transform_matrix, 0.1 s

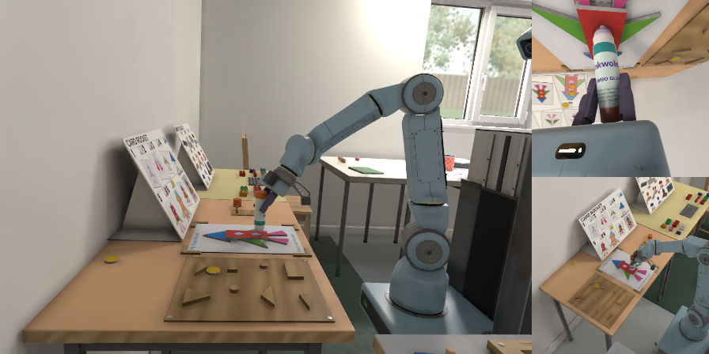R 512 -23 91, 54 19 -82, -36 93 -2, 28. Base. Camera 571 870 349, -7 -98 -19, -100 6 6
matrix: -0.758 -0.365 0.540 0.512 -0.310 0.931 0.193 -0.023 -0.573 -0.021 -0.819 0.091; gripper: 0.028
base: 0.000 0.000 0.000

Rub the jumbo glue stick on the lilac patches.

matrix: -0.756 -0.356 0.549 0.511 -0.319 0.933 0.167 -0.021 -0.571 -0.049 -0.819 0.087; gripper: 0.000
